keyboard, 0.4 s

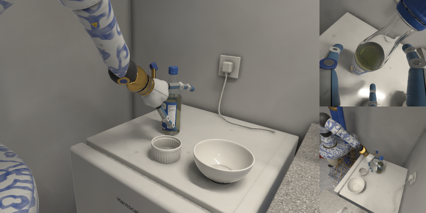R 51 265 742, 56 57 59, 73 -1 -68, 142, tips 0 -82 147, 71 41 147, -71 41 147. Camera 1226, 1 34 94, 100 -3 0

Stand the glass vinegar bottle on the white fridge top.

> d15 f20 w25
